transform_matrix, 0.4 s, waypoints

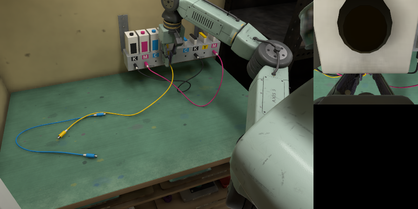R 793 -236 139, 12 -4 -99, -33 -94 0, 12. Base. Camera 129 339 628, 61 -47 -63, -61 -79 0
matrix: 0.936 -0.329 0.124 0.793 -0.327 -0.944 -0.040 -0.236 0.130 -0.003 -0.992 0.139; gripper: 0.012
base: 0.000 0.000 0.000

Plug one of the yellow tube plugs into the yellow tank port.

matrix: 0.934 -0.331 0.135 0.798 -0.328 -0.944 -0.046 -0.238 0.142 -0.001 -0.990 0.138; gripper: 0.000
